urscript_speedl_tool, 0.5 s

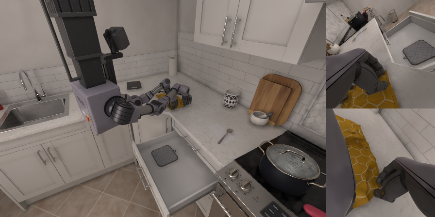R 185 747 1250, 0 100 0, 37 0 93, 16, tips 15 30 125, 22 62 126, 5 62 125, -12 62 122, -31 63 110. L 53 747 1192, 0 100 0, -58 0 81, 18, tips 15 -30 124, 22 -63 126, 5 -62 125, -12 -63 122, -32 -64 110. Base. Camera 1052, -1 53 85, 100 3 0

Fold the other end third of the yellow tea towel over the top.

speedl(in_tool([0.008, -0.001, 0.000, 0.00, 0.00, 0.00]), a=5) # right
rq_move(255) # right
set_thumb([-0.001, 0.015, 0.000]) # right
set_index([-0.002, -0.018, -0.001]) # right
set_middle([0.000, -0.016, -0.002]) # right
set_ring([0.002, -0.017, -0.002]) # right
set_little([0.004, -0.020, -0.002]) # right
speedl(in_tool([-0.003, 0.008, -0.001, 0.00, 0.00, 0.00]), a=5) # left
rq_move(255) # left
set_thumb([0.000, -0.013, -0.001]) # left
set_index([-0.003, 0.018, -0.001]) # left
set_middle([0.000, 0.015, -0.001]) # left
set_ring([0.001, 0.014, 0.000]) # left
set_little([0.004, 0.017, 0.000]) # left
set_base([0.000, 0.000, 0.000])
